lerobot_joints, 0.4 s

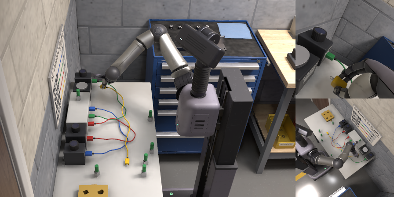R joints 149 45 14 114 80 76 -23, 471 -346 88, 31 -6 -95, -16 -99 1, 14, tips 13 28 103, 19 55 105, 5 54 104, -9 36 46. Torso joints 725. Base. Camera 393 1214 1311, -8 -76 -64, -100 6 5
{"j1.pos": 148.8, "j2.pos": 44.7, "j3.pos": 14.0, "j4.pos": 114.4, "j5.pos": 79.9, "j6.pos": 75.5, "j7.pos": -23.5, "grip.pos": 17, "thumb_x.pos": 12.9, "thumb_y.pos": 27.7, "thumb_z.pos": 103.4, "index_x.pos": 18.9, "index_y.pos": 54.6, "index_z.pos": 105.3, "middle_x.pos": 4.9, "middle_y.pos": 53.9, "middle_z.pos": 104.4, "ring_x.pos": -9.0, "ring_y.pos": 36.3, "ring_z.pos": 46.5, "t1.pos": 725.0, "forward.pos": 0.0, "left.pos": 0.0, "turn_left.pos": 0.0}

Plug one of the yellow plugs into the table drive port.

{"j1.pos": 146.1, "j2.pos": 47.8, "j3.pos": 10.0, "j4.pos": 115.7, "j5.pos": 69.5, "j6.pos": 67.4, "j7.pos": -25.8, "grip.pos": 0, "thumb_x.pos": 15.3, "thumb_y.pos": 53.8, "thumb_z.pos": 91.3, "index_x.pos": 18.2, "index_y.pos": 39.5, "index_z.pos": 99.1, "middle_x.pos": 4.4, "middle_y.pos": 40.5, "middle_z.pos": 97.9, "ring_x.pos": -8.9, "ring_y.pos": 36.3, "ring_z.pos": 46.4, "t1.pos": 725.1, "forward.pos": 0.0, "left.pos": 0.0, "turn_left.pos": 0.0}
